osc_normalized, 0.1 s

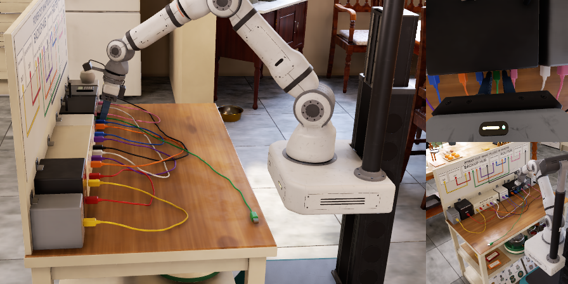R 689 -208 812, 28 0 -96, 3 -100 0, 22. Base. Camera 555 1654 1471, -11 -92 -37, -99 11 3

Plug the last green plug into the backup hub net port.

[-0.014, -0.003, 0.042, 0.000, 0.000, 0.000, 0.60, 0.000, 0.000, 0.000]
